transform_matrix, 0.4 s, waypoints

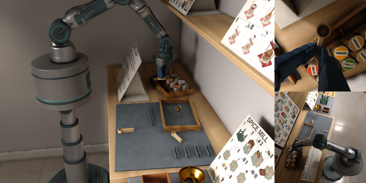R 640 34 106, -4 6 -100, 66 75 2, 10. Base. Camera 321 -1683 847, 8 90 -43, 99 -10 -4
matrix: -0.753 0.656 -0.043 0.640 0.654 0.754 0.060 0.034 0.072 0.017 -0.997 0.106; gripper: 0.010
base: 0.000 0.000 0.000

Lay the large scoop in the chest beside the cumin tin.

matrix: -0.301 0.953 0.025 0.632 0.953 0.301 0.023 0.143 0.014 0.031 -0.999 0.103; gripper: 0.000
base: 0.000 0.001 0.000
